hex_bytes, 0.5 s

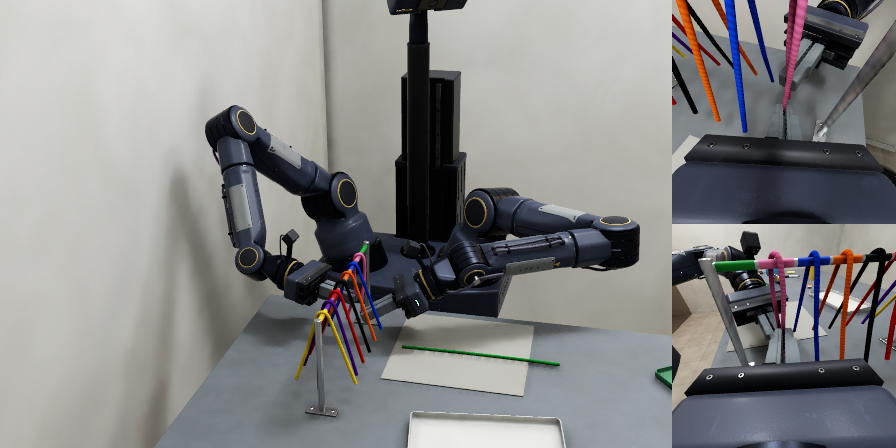R 2 805 1562, 87 15 -47, -46 -6 -88, 3. L 35 842 1556, -89 46 -2, -1 4 100, 3. Camera 896, -1 38 92, 100 3 0

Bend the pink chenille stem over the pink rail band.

7FA82973A8026DB7B0D5E7737916AA81B6C884FD39
